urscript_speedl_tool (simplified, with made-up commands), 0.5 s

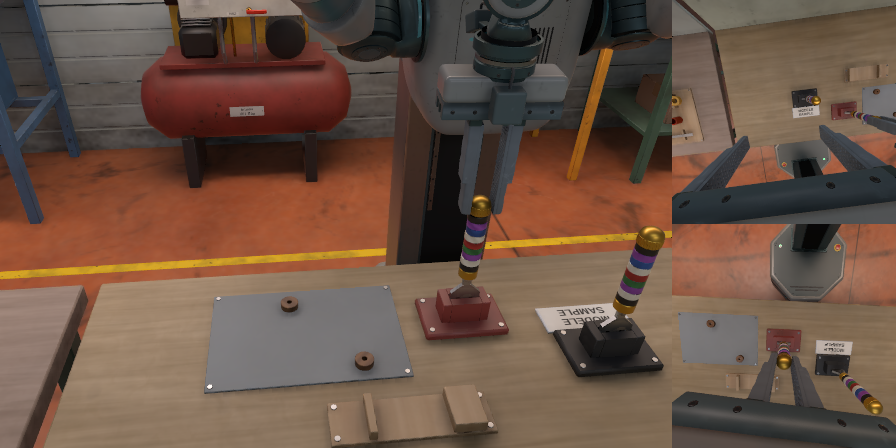R 179 374 587, 1 100 0, 100 -1 0, 26. L 459 230 578, 0 100 0, -99 0 -13, 128. Camera 1333, 0 57 82, 100 0 0

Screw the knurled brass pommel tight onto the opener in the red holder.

right: speedl(in_tool([0.000, 0.001, 0.000, 0.00, 0.01, 2.09]), a=5)
right: rq_move(212)
left: speedl(in_tool([0.000, 0.000, 0.000, 0.00, 0.00, 0.00]), a=5)
left: rq_move(0)
